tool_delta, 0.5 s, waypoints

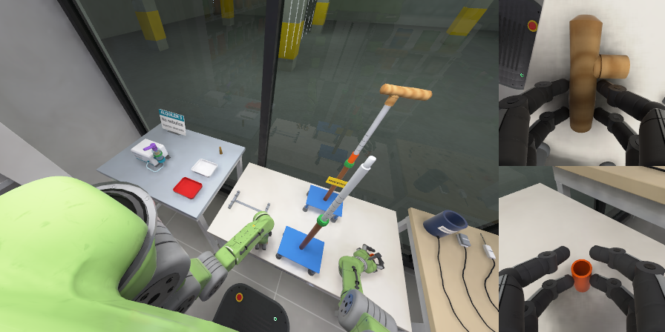R 618 925 210, 81 50 30, 35 0 -94, 20, tips 19 -20 144, 18 16 144, -18 16 144, -18 -17 144. L 59 958 294, 0 100 0, 8 0 100, 28, tips 18 23 146, 18 -22 147, -18 -22 147, -18 22 147. Base. Camera 1680, 0 75 66, 100 0 0

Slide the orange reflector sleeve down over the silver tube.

R500500502500500500516t500494502i500509503m500510503r500491503 L500500492500500500481t500467482i500545472m500546472r500455472 B500500500
